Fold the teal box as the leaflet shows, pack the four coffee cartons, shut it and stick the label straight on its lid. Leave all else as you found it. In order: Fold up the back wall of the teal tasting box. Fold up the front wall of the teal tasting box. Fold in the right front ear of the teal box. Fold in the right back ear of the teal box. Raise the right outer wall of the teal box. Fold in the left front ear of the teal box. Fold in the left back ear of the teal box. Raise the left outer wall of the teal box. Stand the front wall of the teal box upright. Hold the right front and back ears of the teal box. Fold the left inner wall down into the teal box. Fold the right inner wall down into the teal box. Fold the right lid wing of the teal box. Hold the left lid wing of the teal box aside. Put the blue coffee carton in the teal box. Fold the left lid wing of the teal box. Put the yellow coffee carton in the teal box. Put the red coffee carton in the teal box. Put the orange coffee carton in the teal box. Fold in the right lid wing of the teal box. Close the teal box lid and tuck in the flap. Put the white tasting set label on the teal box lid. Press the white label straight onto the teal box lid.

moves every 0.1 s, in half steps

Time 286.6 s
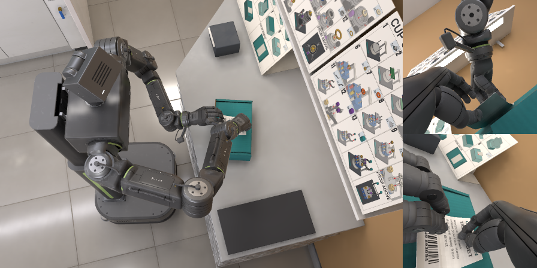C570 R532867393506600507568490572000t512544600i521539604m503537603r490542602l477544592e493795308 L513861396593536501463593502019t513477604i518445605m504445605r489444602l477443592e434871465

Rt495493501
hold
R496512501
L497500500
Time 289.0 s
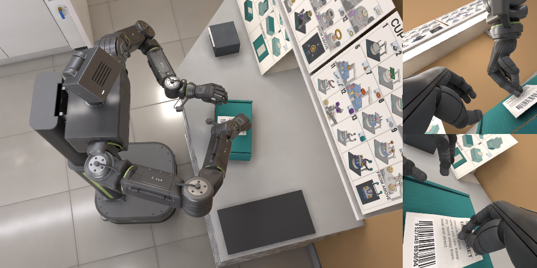C570 R532867394506600507568490572000t512543599i521538604m503537603r490542602l477544592e493794308 L517857416576562480438578509020t513477604i518444605m504445605r489444602l477443592e432855491

Ri503503502 L534500552495526536500
L536506545496520531500
L540520527496512521500
L540534513497506510500
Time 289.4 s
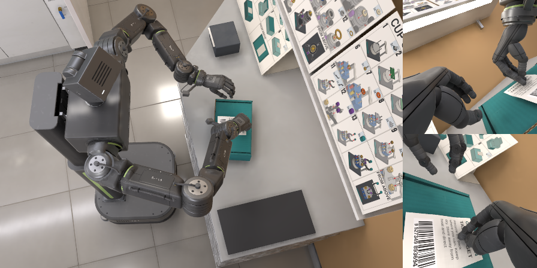C570 R532867394506600507568490572000t512543599i521538604m503537603r490542602l477544592e493794308 L523860422562573471427567514020t513477604i518444605m504445605r489444602l477443592e435841501

L528542501
L514540499
L502526499
L498514501
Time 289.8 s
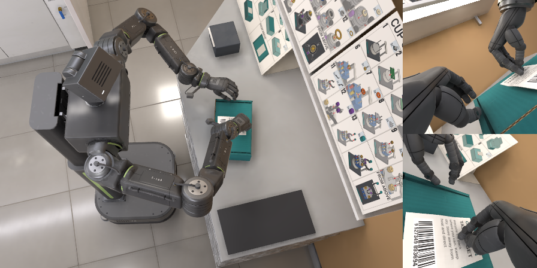C570 R532867394506600507568490572000t512543599i521538604m503537603r490542602l477544592e493794308 L525865422561573470427567515015t513472603i518444605m504445605r489444602l477443592e435844499

Rt494493501 Lt499504501
Lt499507502
Lt498508502
R499510498498502501500 Lt498509502
R502508496498516501500 Lt498510502
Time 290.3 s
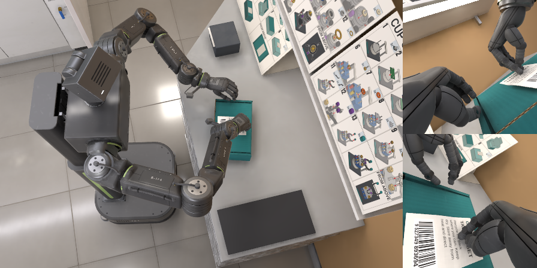C570 R532867394506600507569491572000t512542599i521538604m503537603r490542602l477544592e493794308 L525865423561573470427567515014t514471603i518444605m504445605r489444602l477443592e435844499

R507506492498532501500 Lt497512503
R509504488500544500500 Lt497513503
R508504487500548500500i503504501 Lt497514503
R493504488500548500500e505518514 Lt497515502
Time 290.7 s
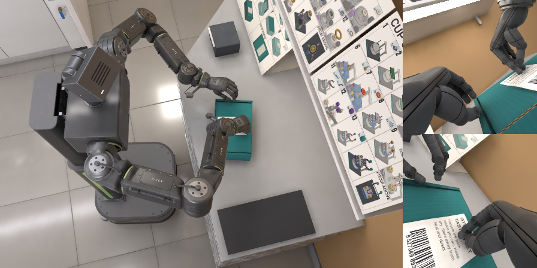C570 R533867392507600506585491553000t512543598i522540605m503537603r490542602l477544592e493797308 L525865423561573470427567514015t514472604i518444605m504445605r489444602l477443592e435844499

R476504491499546498500e506512518 Lt496516502
R455506494497536500500e505508516 Lt496516502
R440506500498524501500i499499500 Lt496517502
R432506503498514501500i498498500 Lt496518502
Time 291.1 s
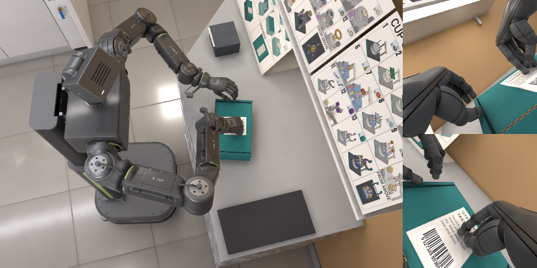C570 R526867391509600504593490534000t512542599i524544606m503537603r490542602l477544592e494799310 L525865423561573470427567514015t514472604i518444605m504445605r489444602l477443592e435845499

R430508503498510501500i497497499 Lt495519502
R430506503498508501500i497497499e504504512 Lt495520501
R432506503498508501500i497497499e506494521
R451506501e505490516 Lt495521501
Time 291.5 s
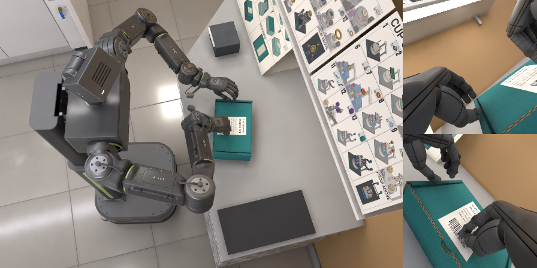C570 R514867392509600503595490529000t512542599i521543606m503536603r490542602l477544592e495800312 L526865422561573470427567514016t513474603i518444605m504445605r489444602l477443592e435844499

hold
Lt495521502
Lt495522502
Lt495523502
R498504504
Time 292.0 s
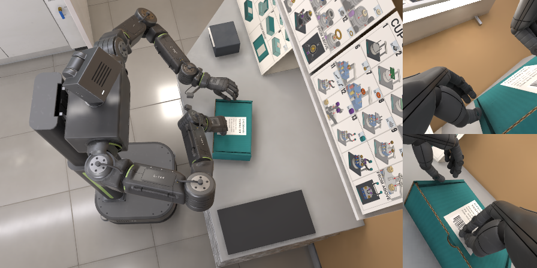C570 R513867392509600503595490529000t512542599i521543606m503536603r490542602l477544592e495799313 L526865422561573470427567514017t513474604i518444605m504445605r489444602l477443592e435845499

R500504520e506490528 Lt494524501
R502504539e509480556
R509504548e509480563 Lt495525501
R516504548
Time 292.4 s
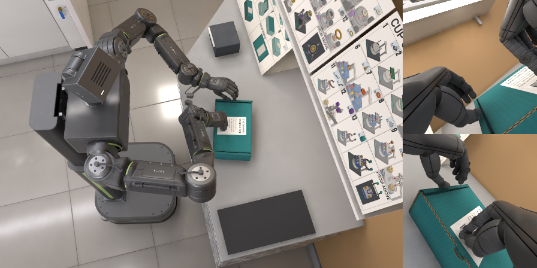C570 R513867398509600503595491529000t512542599i520540605m503536603r490542602l477544592e496796320 L526865422562573470427567514017t513474604i518444605m504445605r489444602l477443592e435844498

R533502530
R548502514
R558502501500502500500i501501500 Lt494526501
R562502496
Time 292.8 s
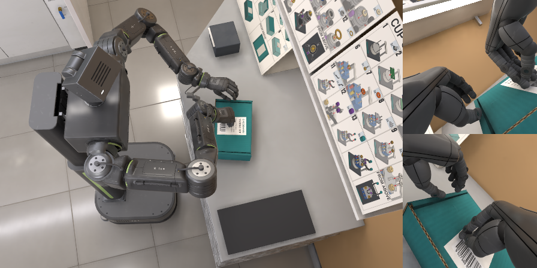C570 R521867401509600502595491528000t512542599i520540605m503536603r490542602l477544592e497796323 L526865422562573470427567514017t513474604i518444605m504445605r489444602l477443592e435844498

R562502493 Lt494526500
R562502493500500500500
R564502495 Lt494527500
R559502496
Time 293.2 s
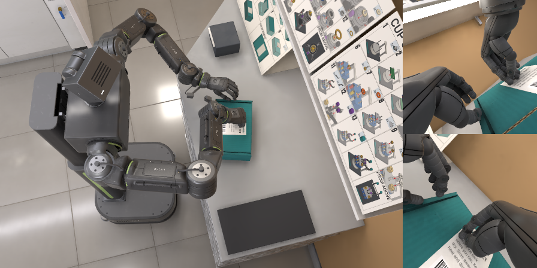C570 R532867400508600503596491528000t512542599i521540604m503536603r490542602l477544592e497797322 L526865422562573470427567514017t513475604i518444605m504445605r489444602l477443592e435844498

R542502496i501502501
hold
Rm499505503
hold
Lt494527500
R502504499
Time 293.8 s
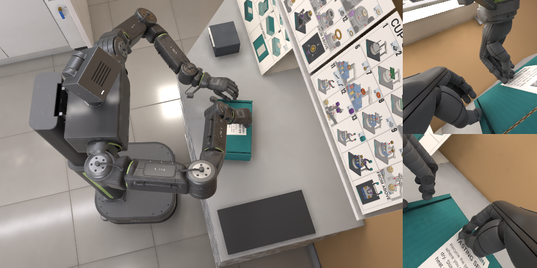C570 R536867400509600503596491528000t512542599i521540605m503537603r490542602l477544592e497797322 L526865422562573470427567514018t513475603i518444605m504445605r489444602l477443592e435844498

R509504496
R514504489
R509504476
R500504463
